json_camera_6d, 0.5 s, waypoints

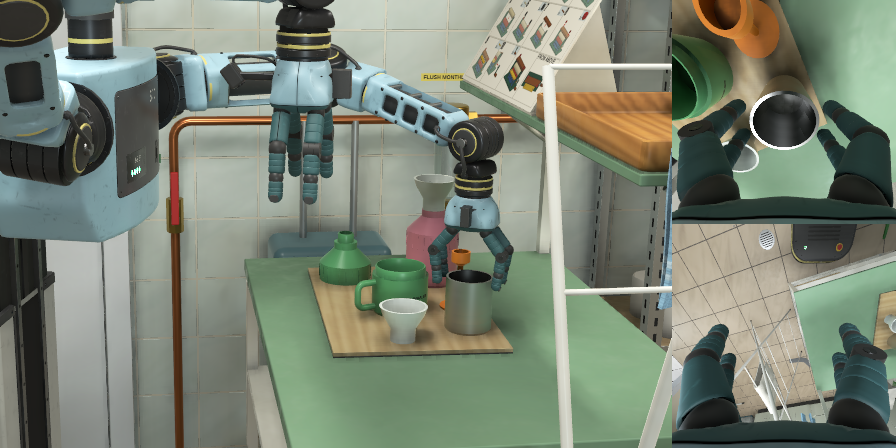R -38 -52 1253, -2 97 26, 13 -25 96, 112, tips 19 -66 131, 19 66 131, -19 66 131, -19 -66 131. L 213 82 1790, -1 97 26, 93 11 -35, 80, tips 19 48 131, 19 -48 131, -19 -48 131, -19 48 131. Base. Camera 632, 2 -97 -26
{"right": {"position": [-0.038, -0.052, 1.253], "rotation": [-0.992, -0.050, 0.117, 0.126, -0.252, 0.960], "gripper": 0.112, "thumb": [0.019, -0.066, 0.131], "index": [0.019, 0.066, 0.131], "middle": [-0.019, 0.066, 0.131], "ring": [-0.019, -0.066, 0.131]}, "left": {"position": [0.213, 0.082, 1.790], "rotation": [0.361, -0.238, 0.902, 0.932, 0.106, -0.345], "gripper": 0.080, "thumb": [0.019, 0.048, 0.131], "index": [0.019, -0.048, 0.131], "middle": [-0.019, -0.048, 0.131], "ring": [-0.019, 0.048, 0.131]}, "base": [0.000, 0.000, 0.000]}

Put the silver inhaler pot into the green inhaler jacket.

{"right": {"position": [-0.038, -0.052, 1.253], "rotation": [-0.992, -0.050, 0.118, 0.126, -0.251, 0.960], "gripper": 0.112, "thumb": [0.019, -0.066, 0.131], "index": [0.019, 0.066, 0.131], "middle": [-0.019, 0.066, 0.131], "ring": [-0.019, -0.066, 0.131]}, "left": {"position": [0.214, 0.082, 1.790], "rotation": [0.362, -0.236, 0.902, 0.932, 0.113, -0.344], "gripper": 0.062, "thumb": [0.019, 0.037, 0.131], "index": [0.019, -0.041, 0.131], "middle": [-0.019, -0.041, 0.131], "ring": [-0.019, 0.041, 0.131]}, "base": [0.000, 0.000, -0.001]}
